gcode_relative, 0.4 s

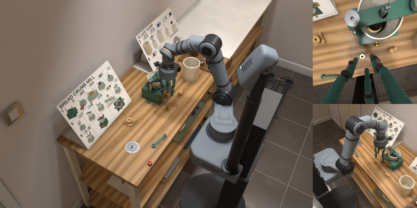R 445 -128 133, 1 -2 -100, 47 -88 2, 46. Base. Camera -157 994 1423, 35 -58 -74, -86 -52 0

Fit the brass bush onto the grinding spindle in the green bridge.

G91 G1 X-12.6 Y14.4 Z-61.3 A0.0 B0.2 C2.2 S45.5
